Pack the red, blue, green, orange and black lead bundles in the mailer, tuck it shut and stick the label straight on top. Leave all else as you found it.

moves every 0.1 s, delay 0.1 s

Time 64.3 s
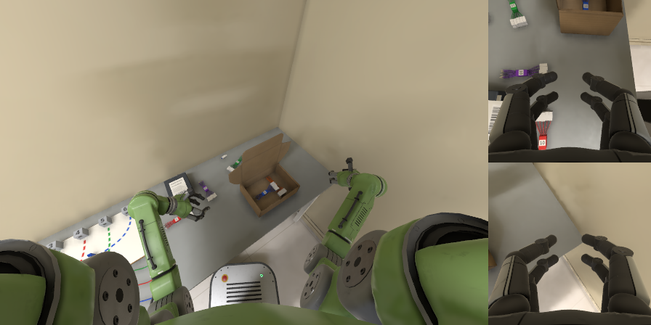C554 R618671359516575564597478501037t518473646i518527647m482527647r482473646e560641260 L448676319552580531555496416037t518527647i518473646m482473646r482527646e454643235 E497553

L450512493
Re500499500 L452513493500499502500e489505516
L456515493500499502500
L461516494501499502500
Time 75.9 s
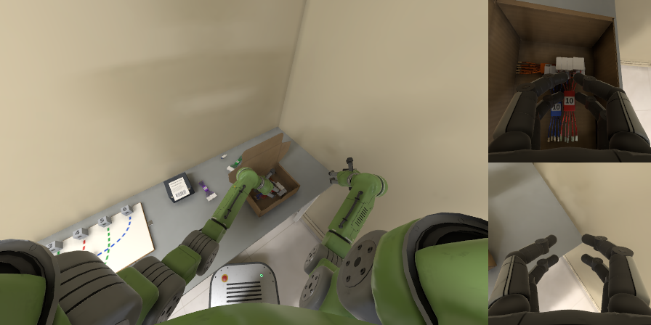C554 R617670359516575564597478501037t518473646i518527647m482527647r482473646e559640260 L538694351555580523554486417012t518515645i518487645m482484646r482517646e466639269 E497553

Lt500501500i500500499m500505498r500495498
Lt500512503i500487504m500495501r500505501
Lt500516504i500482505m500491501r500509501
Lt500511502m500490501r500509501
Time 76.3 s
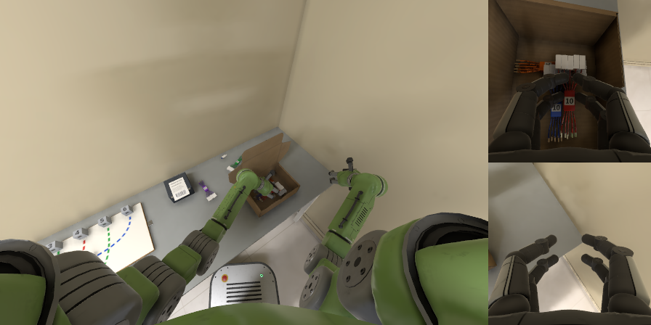C554 R617670359516575564597478501037t518473646i518527647m482527647r482473646e559640260 L538695351555580523554486417016t518517645i518485645m482483646r482518646e466639269 E497553

Lm500493501
Lt500501500m500497500r500503500
Li500499500
hold
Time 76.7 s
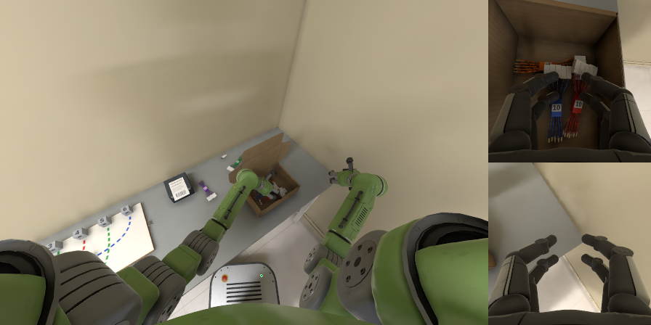C554 R617670359516575564597478501037t518473646i518527647m482527647r482473646e559640260 L538695351555580523554486417034t518525646i518475647m482475647r482525647e466639269 E497553

hold
L499494499
L498486499t500502500i500498500m500498500r500501500
L497475499
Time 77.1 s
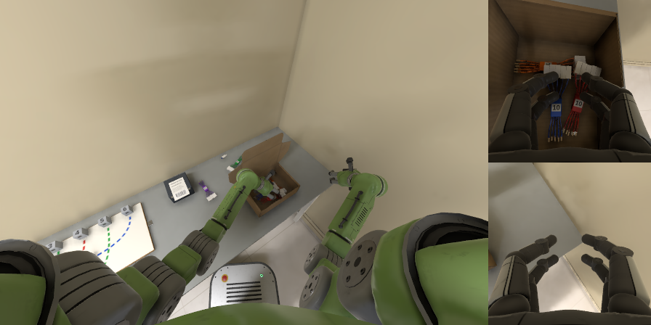C554 R617670359516575564597478501037t518473646i518527647m482527647r482473646e559640260 L538694351555580523554486417034t518525647i518475647m482475646r482526647e466639269 E497553

L495465498501499500500
L494455497r500501500
L493449497501499499500
L492445498501499499500
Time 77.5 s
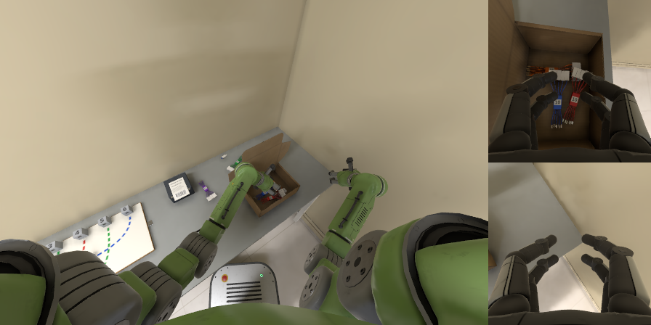C554 R617670359516575564597478501037t518473646i518527647m482527647r482473646e560640260 L536677351555580525555487418038t518527647i518473647m482473646r482527647e465637268 E497553

L492445498501499500500
L492446498501499500500
L492446497501499500500
L492446497501499500500e505487511
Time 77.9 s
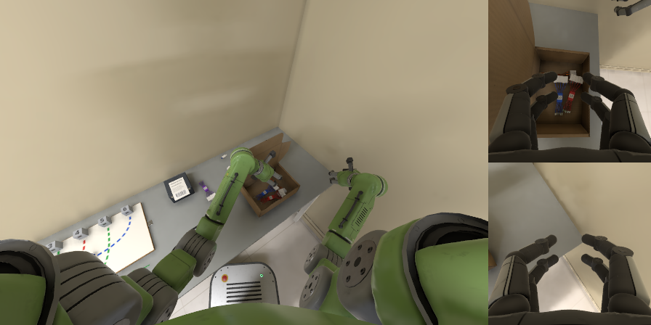C554 R617670359516575564597478501037t518473646i518527647m482527647r482473646e560640260 L533653350555579528557489418038t518527647i518473647m482473646r482527647e465633270 E497553

L492446498501498500500e506486514
L492445498e506483517
Re500499500 L492446498501499500500e506478516
L490450502501499499500
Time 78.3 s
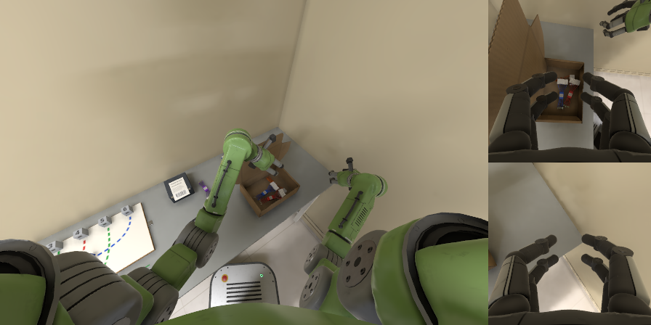C554 R617671359516575564597478501037t518473646i518527647m482527647r482473646e559641260 L529630349555578530559490420038t518527647i518473647m482473646r482527647e468626275 E497553

L487456507501499499500
L482466517501498499500
L477476527501497499500
L473485535501497499500
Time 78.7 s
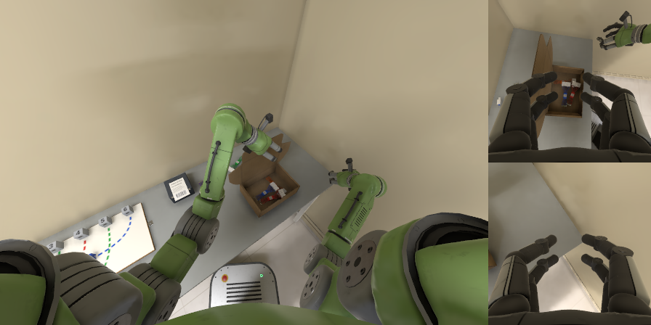C554 R617671359516575564597478501037t518473646i518527647m482527647r482473646e559641260 L523614355555577533561491421038t518527647i518473647m482473646r482527647e467617284 E497553

L470490539501497498500
L470495539502497498500
L471500537502497499500
L475512530502496499500e490503513
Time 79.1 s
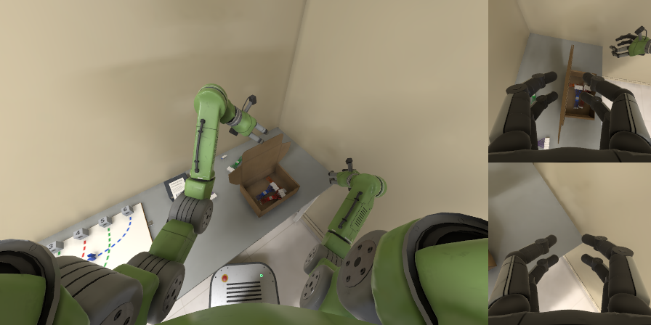C554 R617671359516575564597478501037t518473646i518527647m482527647r482473646e560641259 L511610372555575536564490424038t518527647i518473647m482473646r482527647e462612293 E497553

Re501504502 L479524524502496499500e491514506
L483537518503497500500
L485544513503497501500
L486550511502497501500
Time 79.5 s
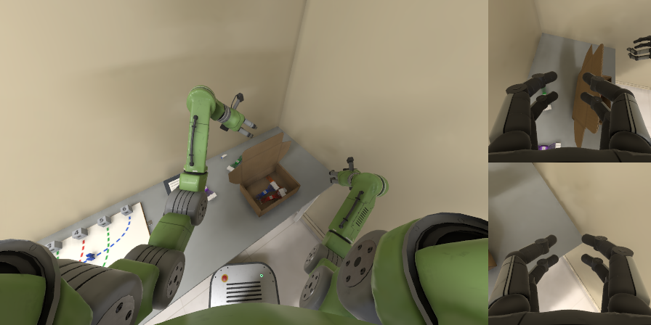C554 R618670358516575564597478501037t518473646i518527647m482527647r482473646e560640260 L502621383554574541567492426038t518527647i518473647m482473646r482527647e458618293 E497553

L487550511503497501500
L486551511503497501500
L486551511502497501500
L487550511502497501500
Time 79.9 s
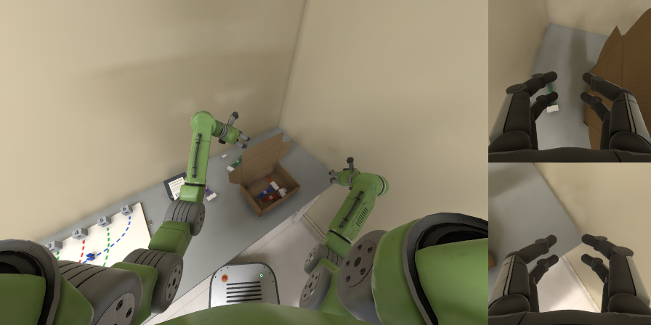C554 R618670359516575564597478501037t518473646i518527647m482527647r482473646e560640260 L496643389551573545570495429038t518527647i518473647m482473646r482527647e456626289 E497553

L487550511503497501500
L487550510503497500500
L487550510502497500500
L488549510502497501500
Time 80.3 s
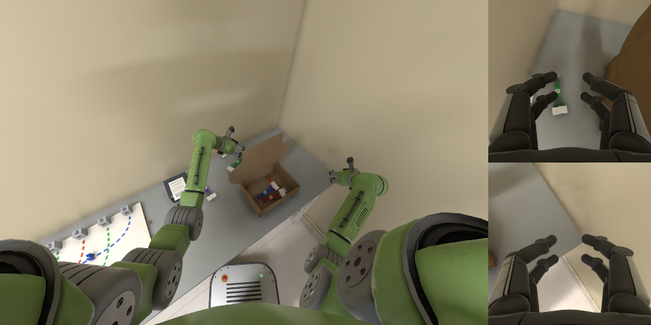C554 R618670358516575564597478501037t518473646i518527647m482527647r482473646e560640260 L491666394549573549573497432038t518527647i518473647m482473646r482527647e454630287 E497553

L491545510502497501500
L495539508
L497532506501498500500
L499521503
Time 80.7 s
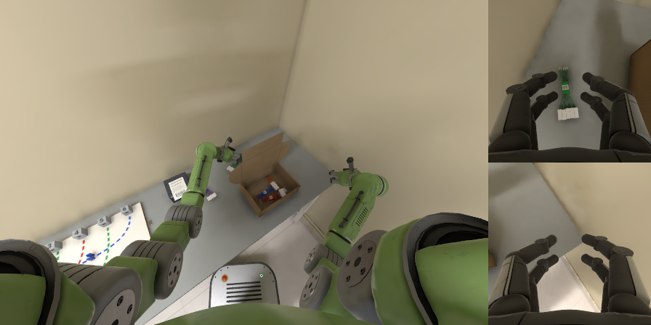C554 R618670358516575564597478501037t518473646i518527647m482527647r482473646e560640260 L488685399546572551575499434038t518527647i518473647m482473646r482527647e454630290 E497553

L501511500
L501504499
hold
hold
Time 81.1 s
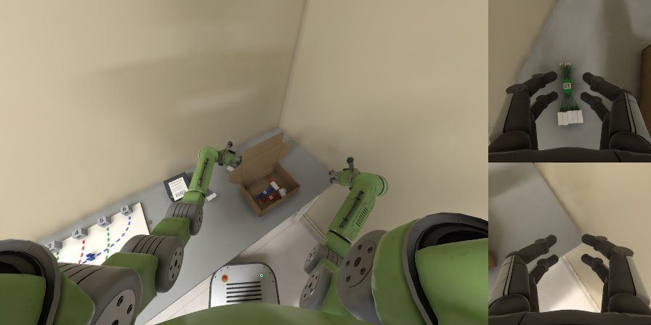C554 R618670358516575564597478501037t518473646i518527647m482527647r482473646e560640260 L488690400546572552576499435038t518527647i518473647m482473646r482527647e454630291 E497553

hold
L501504501501498500500
L502509503501495500500
L503514504500492501500
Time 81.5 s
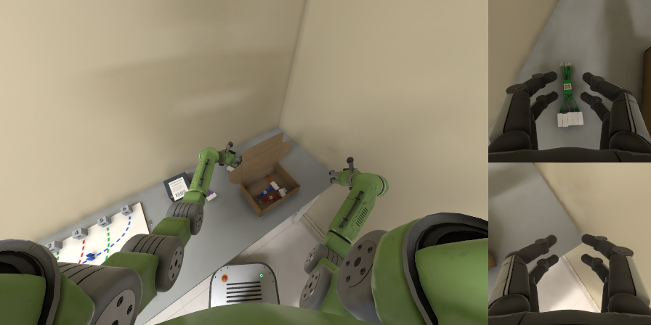C554 R618670358516575564597478501037t518473646i518527647m482527647r482473646e560640260 L488692401544572554578500437038t518527647i518473647m482473646r482527647e455629291 E497553

L503518504500491501500t500497500i500504500m500502500r500497500
L503517504501493500500t500492500i500509500m500508500r500491500
L502514503t500488500i500513500m500512500r500488500
L501509502500499500500t500489500i500512500m500512500r500488500
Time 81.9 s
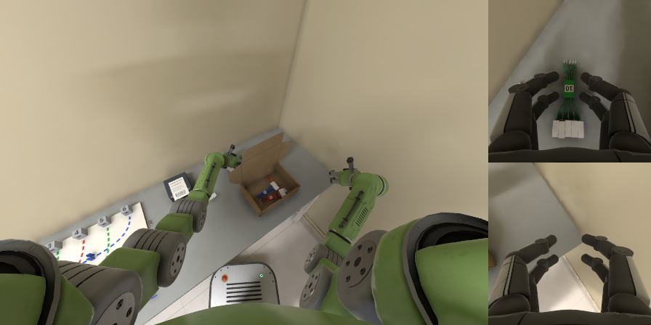C554 R618670358516575564597478501037t518473646i518527647m482527647r482473646e560640260 L489699403538572558583500445024t518520647i518480647m482479647r482520647e457628294 E497553

L500505500t500495500i500506500m500505500r500494500
L499502498m500501500r500499500
Lt500496498i500508497m500508497r500491497
L499502498t500489495i500517492m500518492r500482492
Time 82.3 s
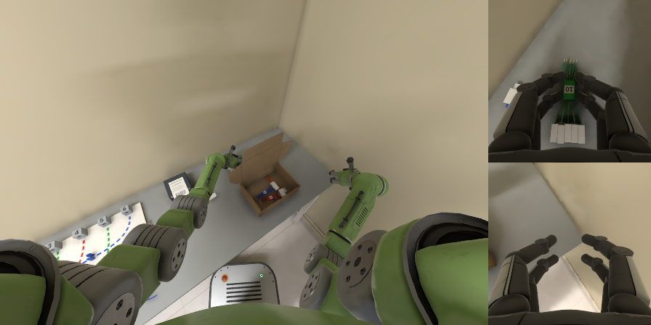C554 R618670359516575564597478501037t518473646i518527647m482527647r482473646e560640260 L490701404538572558584500445011t518514646i518487647m482483647r482516647e457627296 E497553

Lt500483491i500525486m500527486r500473486
Lt500485492i500521487m500528485r500471485
L499500498t500491496i500513493m500524489r500476489
L499497497t500499500i500503499m500514495r500485495
